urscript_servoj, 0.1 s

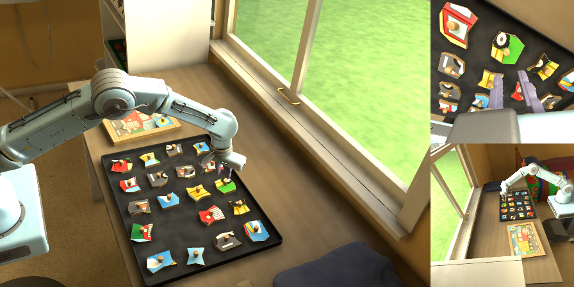R joints 13 55 10 68 -21 62 -59, 716 -75 849, 8 7 -99, 61 -79 0, 25. Torso joints 468. Base. Camera 254 -912 1689, 37 70 -61, 91 -41 7
servoj([0.2209, 0.9583, 0.1690, 1.1940, -0.3691, 1.0814, -1.0340])
rq_move(167)
set_torso([0.468])
set_base([0.000, 0.000, 0.0000])

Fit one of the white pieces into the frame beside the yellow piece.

servoj([0.2793, 0.9909, 0.1416, 1.1191, -0.3444, 1.1025, -0.9991])
